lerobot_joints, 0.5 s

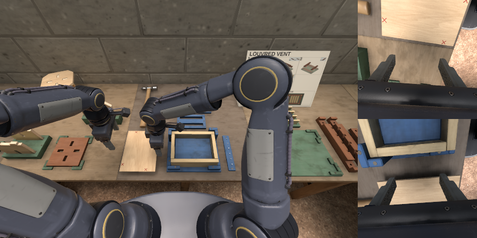R joints -30 49 19 100 -36 54 -18, 362 81 93, 0 0 -100, -100 0 0, 80. L joints 2 10 0 118 -25 53 -74, 365 262 147, 0 0 -100, -100 -6 0, 80. Torso joints 515. Base. Head 0 53. Camera 46 1 700, 60 0 -80, 0 -100 0
{"right_j1.pos": -29.7, "right_j2.pos": 48.6, "right_j3.pos": 19.4, "right_j4.pos": 100.1, "right_j5.pos": -36.1, "right_j6.pos": 54.3, "right_j7.pos": -18.3, "right_grip.pos": 73, "left_j1.pos": 2.4, "left_j2.pos": 10.2, "left_j3.pos": -0.1, "left_j4.pos": 118.3, "left_j5.pos": -25.2, "left_j6.pos": 53.3, "left_j7.pos": -73.6, "left_grip.pos": 73, "t1.pos": 515.2, "forward.pos": 0.0, "left.pos": 0.0, "turn_left.pos": 0.0, "pan.pos": -0.1, "tilt.pos": 53.3}

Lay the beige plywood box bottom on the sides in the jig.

{"right_j1.pos": -29.7, "right_j2.pos": 48.6, "right_j3.pos": 19.4, "right_j4.pos": 100.1, "right_j5.pos": -36.1, "right_j6.pos": 54.3, "right_j7.pos": -18.3, "right_grip.pos": 73, "left_j1.pos": 4.7, "left_j2.pos": 16.9, "left_j3.pos": -2.0, "left_j4.pos": 121.9, "left_j5.pos": -29.0, "left_j6.pos": 42.7, "left_j7.pos": -74.9, "left_grip.pos": 73, "t1.pos": 515.2, "forward.pos": -0.1, "left.pos": -0.1, "turn_left.pos": 0.0, "pan.pos": 0.0, "tilt.pos": 53.3}
